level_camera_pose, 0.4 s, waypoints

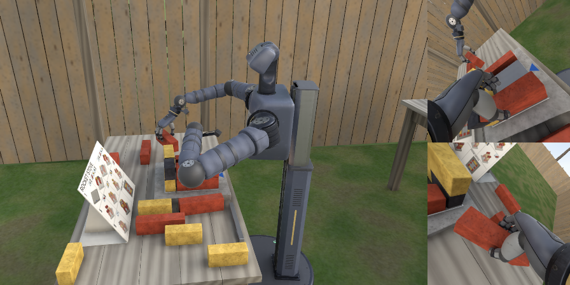R -266 820 1800, 0 100 1, -83 0 -55, 44, tips 16 17 125, 21 76 125, 4 76 126, -13 76 121, -28 88 110. L -76 765 1433, 0 100 0, 13 0 -99, 66, tips 15 -5 125, 21 -86 126, 4 -86 126, -12 -87 122, -28 -88 109. Base. Camera 951, 0 43 90, 100 0 0
R433705700500600501417500445044t500500500i500500500m500500500r500500500l500500500 L481691608500600500513500401066t500500500i500500500m500500500r500500500l500500500 B500500500

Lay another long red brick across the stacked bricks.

R442688691500600500437500422030t501531492i499483496m500490497r500496499l500501500 L473680592500600500513500401073t500502500i500496500m500496500r500496500l500496499
